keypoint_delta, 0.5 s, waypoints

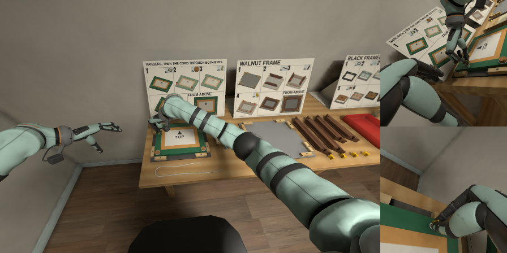R -149 475 390, 0 100 -1, -93 0 36, 0, tips 12 34 104, 14 42 105, 6 37 59. L -307 408 287, 32 93 14, -53 31 -79, 81, tips 13 10 103, 18 -89 104, 3 -90 105. Base. Head -5 42. Camera 518, 1 75 66, 100 -1 0

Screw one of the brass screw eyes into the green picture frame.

R501500498490501488506500518t501503499i500498499m500500501 L500500500t500500500i500500500m500500500
